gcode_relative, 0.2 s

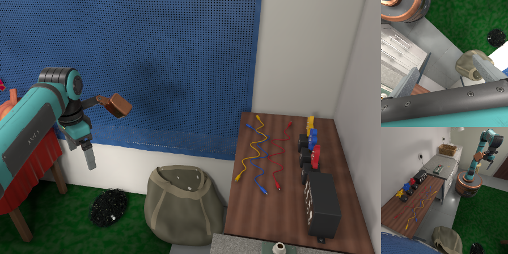R 480 346 321, 0 1 -100, 0 100 1, 110. Base. Camera 258 -382 873, 55 62 -56, 74 -68 -3

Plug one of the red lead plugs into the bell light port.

M100 (base) 9.5 17.0 -1.1
